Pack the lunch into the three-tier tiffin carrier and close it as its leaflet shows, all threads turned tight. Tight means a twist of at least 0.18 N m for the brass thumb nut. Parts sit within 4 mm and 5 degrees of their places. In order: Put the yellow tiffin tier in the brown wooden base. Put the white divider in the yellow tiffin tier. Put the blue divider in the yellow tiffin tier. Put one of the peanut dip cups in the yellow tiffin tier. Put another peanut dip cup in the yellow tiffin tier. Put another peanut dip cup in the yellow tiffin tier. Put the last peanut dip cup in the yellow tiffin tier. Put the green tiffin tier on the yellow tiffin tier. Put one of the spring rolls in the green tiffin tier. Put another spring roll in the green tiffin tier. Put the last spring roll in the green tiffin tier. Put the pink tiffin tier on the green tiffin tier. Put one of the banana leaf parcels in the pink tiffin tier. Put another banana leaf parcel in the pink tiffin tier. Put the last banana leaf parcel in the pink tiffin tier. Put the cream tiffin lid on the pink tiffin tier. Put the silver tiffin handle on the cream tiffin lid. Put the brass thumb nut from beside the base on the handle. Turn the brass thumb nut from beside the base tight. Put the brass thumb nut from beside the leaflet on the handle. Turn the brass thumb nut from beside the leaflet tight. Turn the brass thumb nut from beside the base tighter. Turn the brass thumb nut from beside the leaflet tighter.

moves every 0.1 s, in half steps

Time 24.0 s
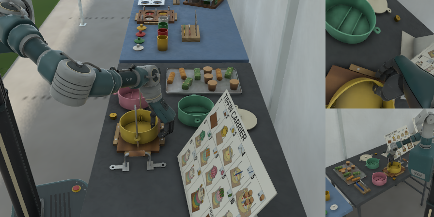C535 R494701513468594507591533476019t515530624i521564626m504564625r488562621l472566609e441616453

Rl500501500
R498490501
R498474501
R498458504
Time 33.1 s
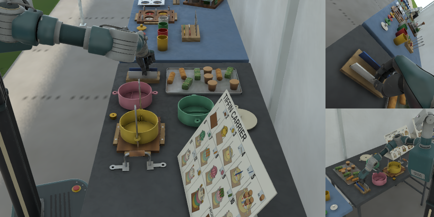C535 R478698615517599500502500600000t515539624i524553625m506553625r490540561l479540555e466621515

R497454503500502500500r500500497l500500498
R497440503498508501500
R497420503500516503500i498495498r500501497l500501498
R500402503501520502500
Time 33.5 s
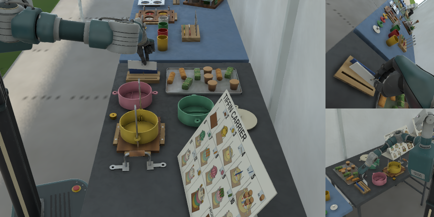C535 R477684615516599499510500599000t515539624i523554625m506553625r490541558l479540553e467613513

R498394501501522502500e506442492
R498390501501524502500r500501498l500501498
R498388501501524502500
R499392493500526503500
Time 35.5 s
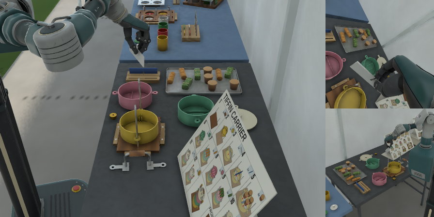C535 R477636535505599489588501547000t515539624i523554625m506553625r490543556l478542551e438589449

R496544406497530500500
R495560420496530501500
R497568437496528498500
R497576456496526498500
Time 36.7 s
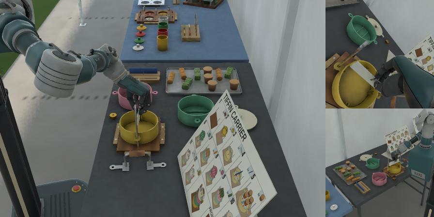C535 R477683515499599483600501500000t515539624i523554625m506553625r490543556l478542551e435606446

R496512501
hold
R498498501
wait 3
Rt500510496
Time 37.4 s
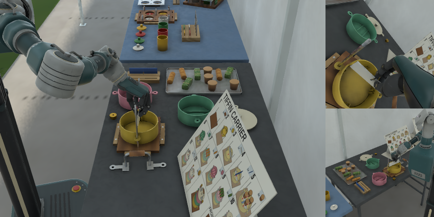C535 R476684515499599483600500499000t515539624i523554625m506553625r490543556l478542551e436606447

hold
hold
R500498503
hold
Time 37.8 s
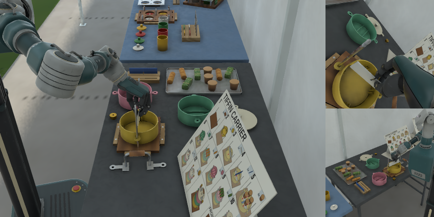C535 R477684515499599483600500499000t515539623i523554625m506553625r490543556l478542551e436606447

hold
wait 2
R494500502499498498500
R494502502500496497500
R494502502500496497500
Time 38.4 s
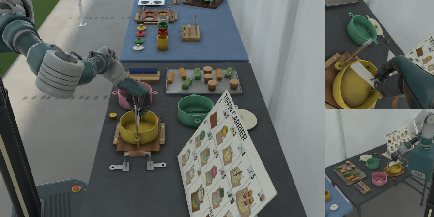C535 R476684515501599483600499501000t515539623i523554625m506553625r490543556l478542551e436607447

R496502501
R497502503499498498500
R497502503499496496500
hold
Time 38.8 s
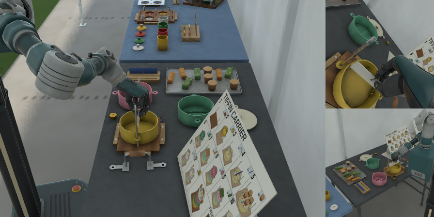C535 R476685515503598482600497503000t515539623i523554625m506553625r490543556l478542551e436607446

R496500501499498498500
R495502504499498498500
R495502504500496497500
R497502503500496497500
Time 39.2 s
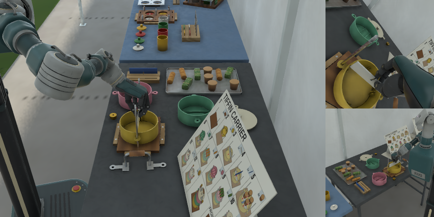C535 R476685515505598482600496505000t515539623i523554625m506553625r490543556l478542551e435607446

R496504501
R496506501499498498500
R497508503
R497510503
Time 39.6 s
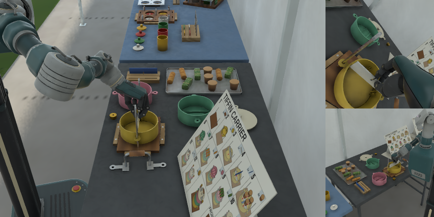C535 R476687515506598482600495506000t515539623i523554625m506553625r490543556l478542551e435608446

R497510503
R498510501
R498510501
R498510501
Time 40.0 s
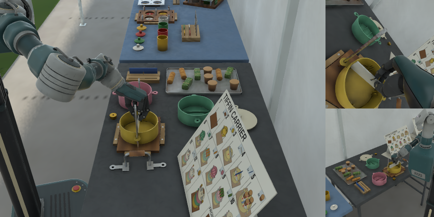C535 R476689515506598482600495506000t515539623i523554625m506553625r490543556l478542551e436609447

R497510503
R496510501
R497508500
R498508501
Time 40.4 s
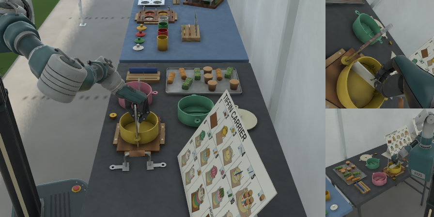C535 R476691515506598482600495506000t515539623i523554625m506553625r490543556l478542551e436610448

R498510501
R497510503
R497510503t500509497m500495497
R497510503
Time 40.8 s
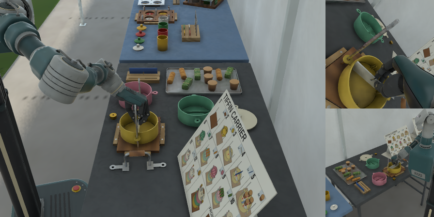C535 R476694515506598482600495506000t515539623i523554625m506552625r490543556l478542551e437611448

R498510501
R498510501
R498510501
R498510501
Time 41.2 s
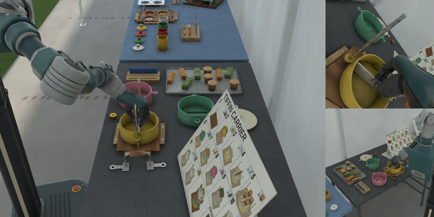C535 R476696515506598482600495506000t515539624i523554625m506552625r490543556l478542551e438612449

R496510501
R496508501
R498508501
R498510501
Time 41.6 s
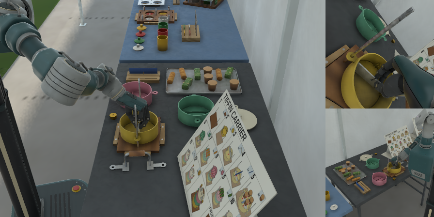C535 R476699515506598482600495506000t515539623i523553625m506552625r490543556l478542551e438613449

R498508501
hold
R498498501
hold
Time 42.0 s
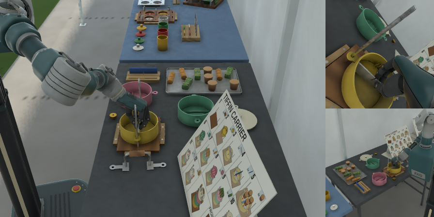C535 R476699515506598482600495506000t515539623i523553625m506552624r490543556l478542551e438614450

hold
hold
R496500501
hold
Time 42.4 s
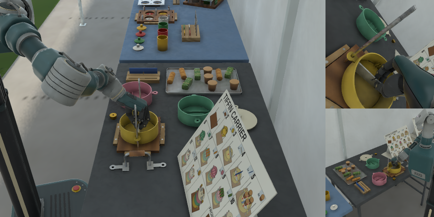C535 R476699515506598482600495506000t515539623i523553625m506552624r490543556l478542551e438614450

Rt500505498i500498499m500497498
Rt500501500i500499500m500499500
Rt500499500i500501500m500501500
Rt500498500i500502500m500502500
Rt500498500i500502500m500502500
Rt500497500i500503500m500503500
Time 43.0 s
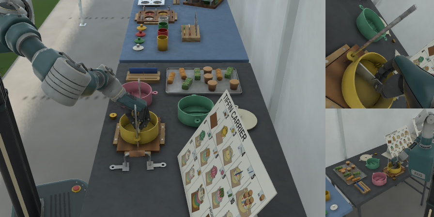C535 R476699515506598482600495506004t515536624i523556625m506555625r490543556l478542551e438614449

Rt500494500i500506500m500508500r500499502l500499501
Ri500506500r500498506l501498505
Ri500505501r500498504l500498504
Rt500498501m500503501r501497504l501499506
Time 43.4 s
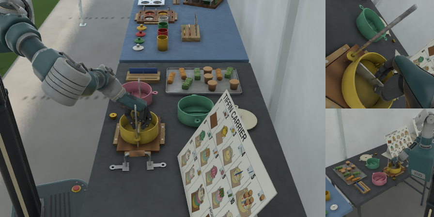C535 R476699515506598482600495506016t515531624i523562625m506562625r490541560l478540555e438614450

R498490501r501498504
R498474501l501500504
R502458506500498500500i501501500r500500502
R510450515501494502500r499500502
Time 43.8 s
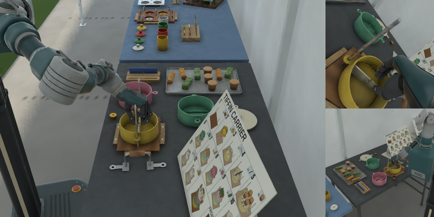C535 R476693516506598482600495507018t515530625i524563626m506563625r491539564l479539559e437612448

R526448530501486504500
R547450549501478507500
R562452563501472510500r500501501e534470524
R565452568502468512500e537468531
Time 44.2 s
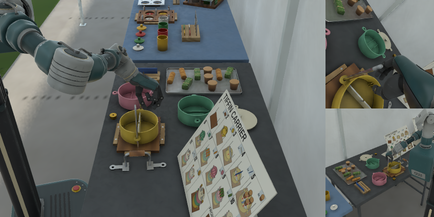C535 R487682527503599484597501525018t515530625i524564626m506563625r490540565l479539559e441607451

R561452572505466512500e534470531
R553458575506466510500
R545468580505466509500
R531478586505464509500
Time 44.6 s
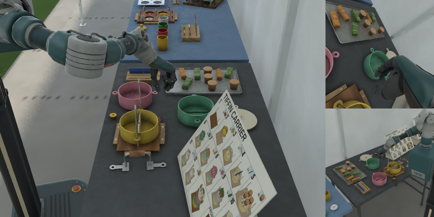C535 R498674543499599487587507549018t515530625i524564626m506563625r490540566l479539559e450602460

R518488589506464510500e541488554
R507498591506464510500e538492557
R498504593506464508500e536500561
R488512597506464508500
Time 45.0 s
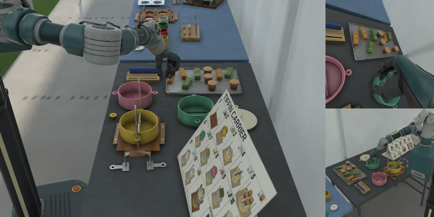C535 R500674563495599491570510571018t515530625i524564626m506563625r490540566l479539559e458600473

R481518598508466509500
R475522600508466509500
R471526598508466509500
R468528598508466506500e520530573
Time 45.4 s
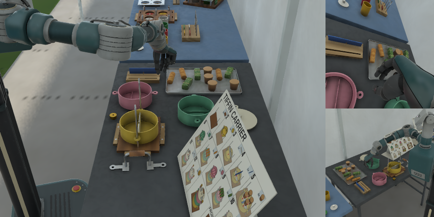C535 R494680584490599494549510587018t515530625i524564626m506563625r490540566l479539559e465605489

R465530598508468506500e515530574
R464530596508468506500e511538577
R464530596510468505500e505546577
R464530596511468507500e498554578
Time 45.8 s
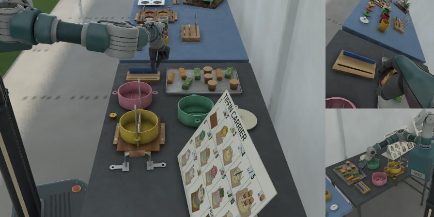C535 R487686606487599498526506596018t515530625i524564626m506563625r490540566l479539559e467612505

R464530594509468508500e492554583
R467528588510470505500
R471524577508474504500
R479518555505480503500
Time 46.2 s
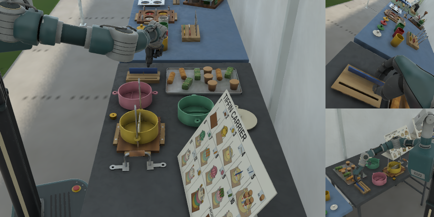C535 R481692623483598500505501600018t515530625i524564626m506563625r490540566l479539559e465623523

R486508533504488502500
hold
R497500503
hold
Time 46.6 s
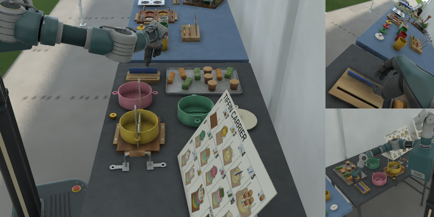C535 R480692626482598501502499600018t515530625i524564626m506563625r490540566l479539559e463626527

hold
hold
R498510501t500498500i500502500m500502500
R500522500499502498500
R500532500
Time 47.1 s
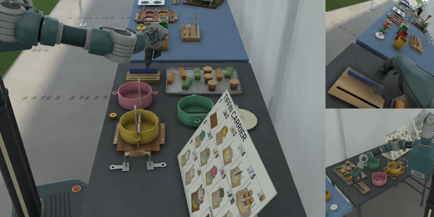C535 R481695626482598501502500600021t515529625i524565626m506565625r490540566l479539559e462627528

R501534502
R498532501
R497526500
R497514500
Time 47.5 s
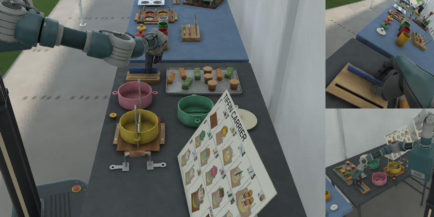C535 R481702626483598501503500600022t515528625i524566626m506565625r490540566l479539559e461631529

hold
hold
Rt500504500i500495500m500497500
Rt500507500i500493500m500495500
Rm500495500
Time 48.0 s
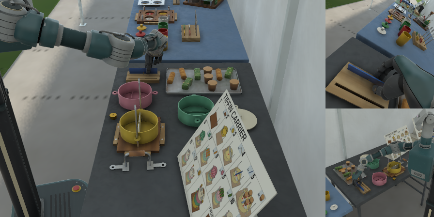C535 R481702626483598501503500600016t515531625i524562626m506563626r490540566l479539559e460632530

Rt500506500i499493500m500494500
Rt500505500i499493500m500494500
Rt500505500i500493500m500494500
Rt500506500i500494499m500494500
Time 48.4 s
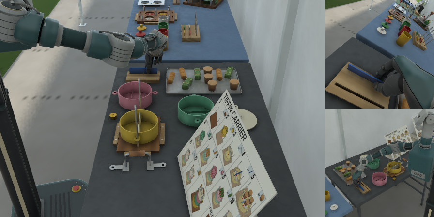C535 R481702626483598501503500600003t515538625i524554626m506556626r490540566l479539559e460632530

Rt500502500i500497499m500497500
Rt501506497i499495498m500498498
Rt501512495i498494497m500497497r500500497l500500498
R497498500t502515494i498492497m499496497
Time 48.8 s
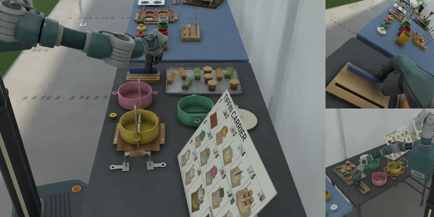C535 R481702626483598501503500600000t515539624i524553626m507554625r490540565l479539559e460632530

R498484501r500500497l501500497e506486500
R498470501t501513496r500500497
R498460501r500500497l501501498
R497452500l500500498
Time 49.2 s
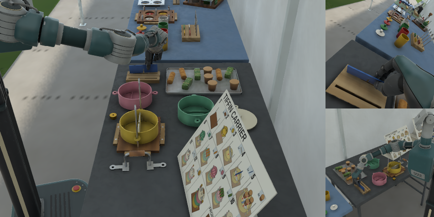C535 R481697626483598501503500600000t515540624i524552626m506554625r490540561l479540556e462628528

R498434501m500495497r500500497l500500498
R498414501
R498400501t502512495r500501497l500501498e517440489
R499396498
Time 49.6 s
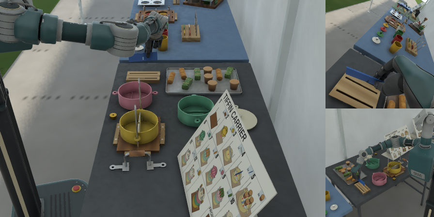C535 R481680626483599501503500600000t514540624i524552626m506554625r490540559l479540554e466618525

R498394494
R499398483500500500500m500495498r500501499l500501498
R499406462e508450454
R498420439e507452437
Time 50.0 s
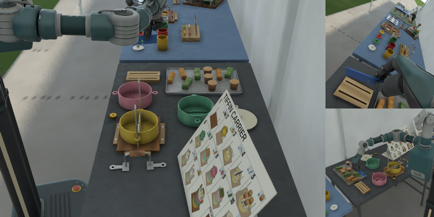C535 R481658622483599501503500600000t515540624i524552626m506555625r490541557l478541551e468606519

R499438419r499501499
R499456406
R498472399
R497484398e485494408
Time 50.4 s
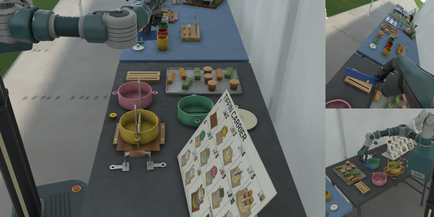C535 R481648602484599501503499600000t515540624i524552626m507555625r490542556l478542551e467601499

R497494398e479496410
R498498396
R497500395498498501500
R498498396
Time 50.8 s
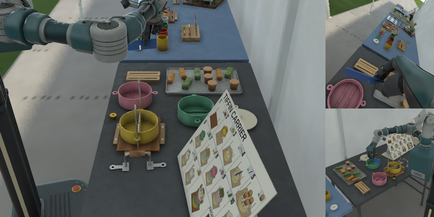C535 R481647579484599501502499600000t515540624i524552626m507555625r490542556l478542551e461601479

R498500396
R497500395
R496500396e449496425
R497502398t503512496i497492497r500501500e447496432
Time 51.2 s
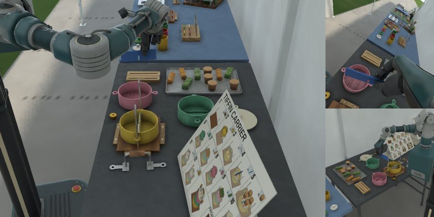C535 R481647556484599501502500600000t515540624i524552626m507555625r490542556l478542551e451602462

R497508398e447500438
R497516398500498503500
R498530402
R497544410
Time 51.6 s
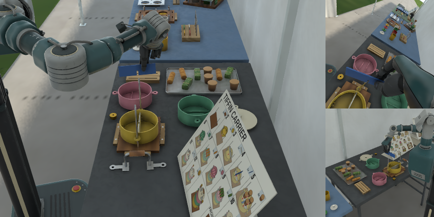C535 R481651534483599501501499600000t515539624i523552626m507554625r490543556l478542551e439604449

R497558426
R496566443
R496574459e484510490
R497580471
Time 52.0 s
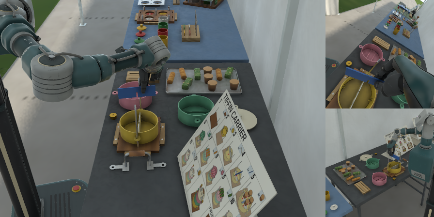C535 R482665520483599501501499600000t515539624i523552626m507554625r490543556l478542551e432607444

R496584483
R497582490499498498500
R497562497
R497542500
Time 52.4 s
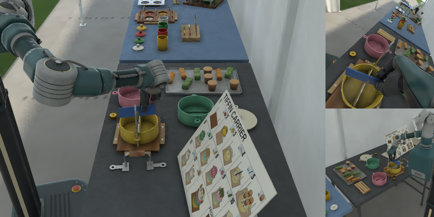C535 R482682518483599500501500600000t515539624i523552626m507554625r490543556l478542551e433611445

R497520503500500500500
R497506503
hold
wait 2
R498500501500502500500
